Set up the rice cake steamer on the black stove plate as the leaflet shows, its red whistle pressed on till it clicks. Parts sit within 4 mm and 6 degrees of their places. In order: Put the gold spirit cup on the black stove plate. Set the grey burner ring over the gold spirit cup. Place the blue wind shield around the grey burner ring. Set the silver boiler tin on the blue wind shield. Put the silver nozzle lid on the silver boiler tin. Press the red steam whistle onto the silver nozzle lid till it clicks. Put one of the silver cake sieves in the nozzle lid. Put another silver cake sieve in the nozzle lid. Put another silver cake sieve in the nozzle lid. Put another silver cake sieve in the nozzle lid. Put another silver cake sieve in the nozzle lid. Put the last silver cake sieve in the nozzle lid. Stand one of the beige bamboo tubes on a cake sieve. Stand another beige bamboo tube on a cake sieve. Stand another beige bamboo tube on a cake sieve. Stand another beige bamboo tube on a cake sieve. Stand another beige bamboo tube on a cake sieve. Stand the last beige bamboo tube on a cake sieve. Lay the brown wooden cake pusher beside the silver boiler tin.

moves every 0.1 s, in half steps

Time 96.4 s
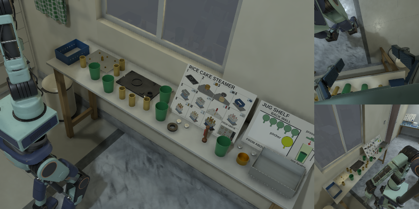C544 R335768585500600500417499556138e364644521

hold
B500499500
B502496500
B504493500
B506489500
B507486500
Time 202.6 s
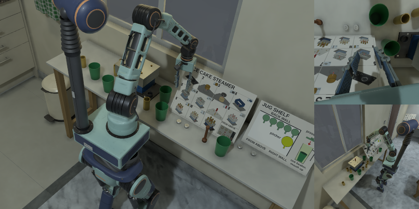C544 R555783580500600501407499537047e500659537

R580506421498480500500
R579508425500480500500
R581508426500480500500
R583510424500480500500
R585512427500480500500
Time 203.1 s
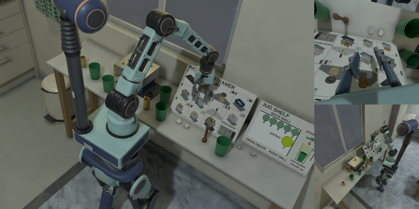C544 R577785560499600501402499519047e513661531

R584512429499480498500
R586514429499480498500e551524486
R586514429500482498500
R586516431500482500500
R587518434500480498500
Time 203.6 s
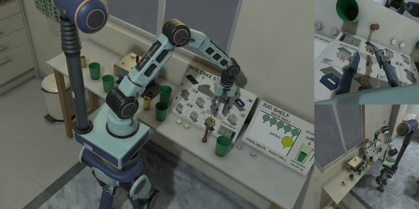C544 R601789540499600500400499500047e529668525

R587522436500480498500
R589526436500480498500
R586530439500482498500
R585536441500482498500
R585544441500482498500
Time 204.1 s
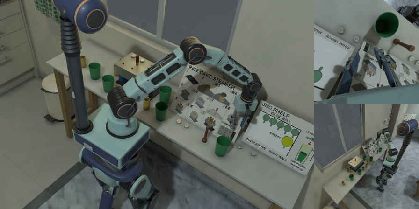C544 R624797524499600500402499482047e547682516

R574556453500484498500
R554564466500490498500
R531568483500494498500
R512570493e519546505
R502554500
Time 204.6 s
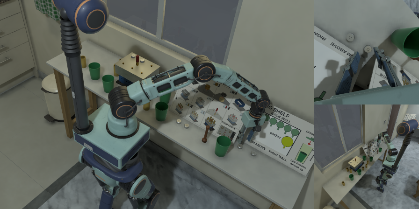C544 R634815517499600501403499475047e559700512

R500524502
hold
hold
hold
R495524503498500500500
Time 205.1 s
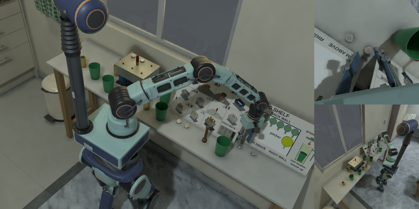C544 R634817517500600501403500475047e559701512

R491548504
R493554504
R498542501500500498500
R498522500
R500506500
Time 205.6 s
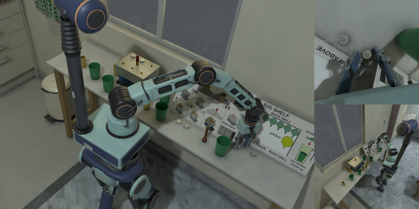C544 R633827518500600500403500475047e561707513

hold
R500500500500500500460
R500500500500500500460
R500500500500500500460
R500500500500500500462
hold
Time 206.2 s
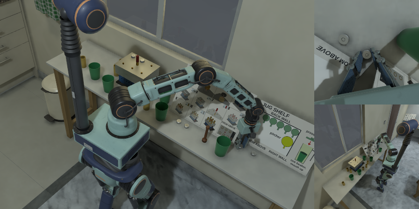C544 R633827518500600500403500475028e561707513

hold
hold
hold
R500476500
R500448500
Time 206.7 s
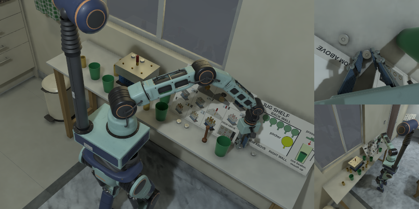C544 R633825518500600500403500475027e560705513

R497418503
R492404508
R481400518
R470402529
R456412544
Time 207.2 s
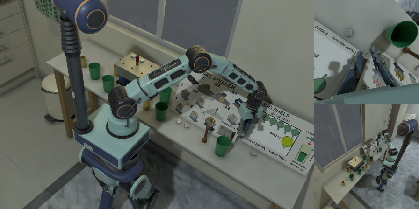C544 R629801521501600500403501475027e552688514

R445422554
R437434560
R434442566e442448533
R430454571
R427460574
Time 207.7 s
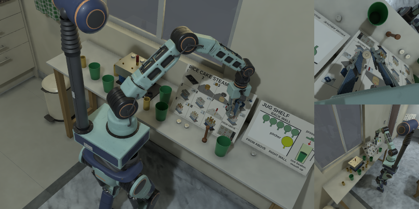C544 R612783538501600500403501475027e536672521

R426466572
R425470574
R425474574
R425478576
R424482578
